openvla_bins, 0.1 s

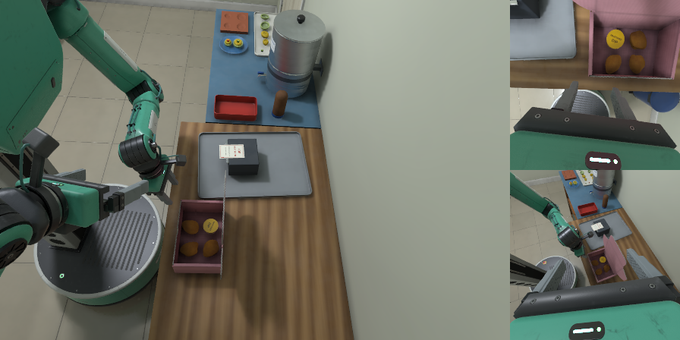R -242 19 538, 23 -22 95, 97 15 -20, 110. L -257 66 990, 20 55 81, -12 84 -53, 59. Base. Camera 1043, 9 -54 -84

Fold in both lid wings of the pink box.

132 134 134 133 127 134 239 134 128 126 123 132 137 121 128 128 128
